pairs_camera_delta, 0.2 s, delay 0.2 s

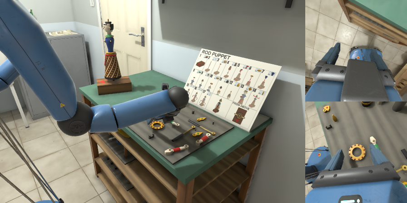R 24 73 879, -26 38 89, 92 -18 35, 80. L -487 -80 1066, 16 78 61, 77 29 -57, 94. Base. Camera 520, 0 -89 -45

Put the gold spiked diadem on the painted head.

R: position x=-3 y=+9 z=+9 rotation rx=-0.1 ry=+0.1 rz=+0.0 | L: position x=+0 y=+0 z=+0 | base forward=+0 left=+0 turn_left=+0.0
